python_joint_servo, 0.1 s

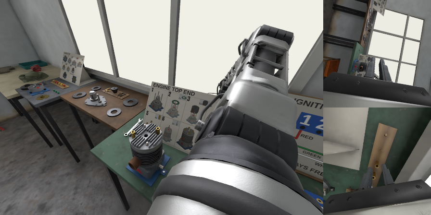R joints 14 111 -90 70 -21 44 -103, 81 -711 70, 0 1 -100, 48 -88 0, 27. L joints 14 46 -2 84 -47 72 9, 480 269 219, 36 -93 0, 0 0 100, 13. Torso joints 485. Base. Head -60 34. Camera 84 -77 526, 41 -72 -57, -87 -50 0
right.servo_j([0.244, 1.941, -1.563, 1.219, -0.361, 0.762, -1.799])
right.gripper.move(0.027)
left.servo_j([0.248, 0.800, -0.038, 1.466, -0.828, 1.261, 0.152])
left.gripper.move(0.013)
torso.move(0.485)
base.move(0.000, 0.000, 0.000)
head.move(-1.051, 0.601)

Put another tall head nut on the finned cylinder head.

right.servo_j([0.242, 1.887, -1.578, 1.189, -0.354, 0.733, -1.785])
head.move(-1.049, 0.601)
